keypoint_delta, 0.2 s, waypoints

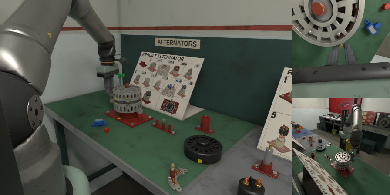R -173 278 918, 0 100 0, -41 0 -91, 15. Base. Camera 404, 0 32 95, 100 1 0

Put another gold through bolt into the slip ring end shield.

R500499494476500495526500506 B500500500
